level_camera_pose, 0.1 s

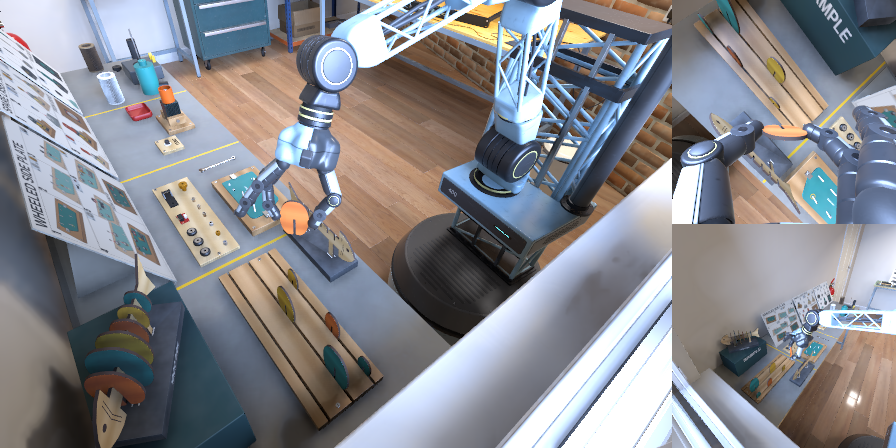R -68 499 523, -21 92 -34, -98 -18 12, 52, tips 0 -39 176, 30 98 175, 0 36 178, -30 96 176. Camera 1439, 2 71 71, 100 -2 0
R483625381479592466402482512052t500500500i500500500m500500500r500500500

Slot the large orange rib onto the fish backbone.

R490625383491592461403484484037t500521495i500498501m500470491r500499500
